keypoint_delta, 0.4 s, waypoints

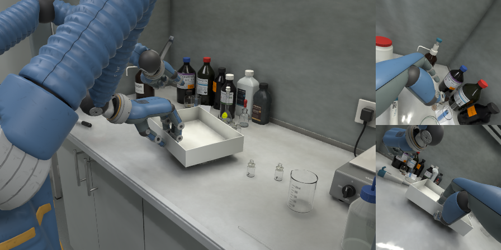R -71 524 1106, 34 90 26, 74 -43 52, 0, tips 27 60 197, 37 86 200, 8 83 199, -22 81 194. L -55 447 1540, 61 57 55, 70 -7 -71, 25, tips 27 -39 198, 28 -111 200, 11 -70 120, -18 -65 106. Camera 595, 0 39 92, 100 -1 0

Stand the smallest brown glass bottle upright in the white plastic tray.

R511431478499500501504496507t503525491i499484494m500495498r501497499 L500500500502500497496500503t500500500i500500500m500500500r500500499
